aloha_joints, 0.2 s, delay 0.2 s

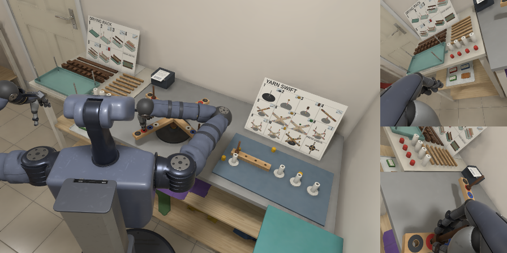R joints 89 32 -80 128 58 -94 83, 445 -43 146, 0 1 -100, 99 16 0, 12, tips 16 30 124, 25 56 126, 7 59 125, -10 43 56, -22 42 51. L joints 82 98 -50 132 90 -82 37, 380 372 242, 0 0 -100, -100 0 0, 96, tips 15 12 123, 21 -106 124, 4 -106 125, -13 -107 122, -28 -104 102. Torso joints 618. Base. Camera -444 -218 1009, 72 -4 -69, 1 -100 7
[1.426, 1.703, -0.879, 2.308, 1.576, -1.438, 0.640, 1.00, 0.015, 0.012, 0.123, 0.021, -0.106, 0.124, 0.004, -0.106, 0.125, -0.013, -0.107, 0.122, -0.028, -0.104, 0.102, 1.553, 0.563, -1.396, 2.241, 1.019, -1.639, 1.453, 0.13, 0.016, 0.030, 0.124, 0.025, 0.056, 0.126, 0.007, 0.059, 0.125, -0.010, 0.043, 0.056, -0.022, 0.042, 0.051, 0.618, 0.000, 0.000, 0.000]

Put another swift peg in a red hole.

[1.425, 1.702, -0.879, 2.308, 1.576, -1.438, 0.640, 1.00, 0.015, 0.012, 0.123, 0.021, -0.106, 0.124, 0.004, -0.106, 0.125, -0.013, -0.107, 0.122, -0.028, -0.104, 0.102, 1.534, 0.570, -1.410, 2.241, 0.992, -1.624, 1.451, 0.00, 0.018, 0.051, 0.117, 0.022, 0.045, 0.121, 0.006, 0.048, 0.120, -0.011, 0.042, 0.056, -0.021, 0.041, 0.052, 0.618, 0.000, 0.000, 0.000]
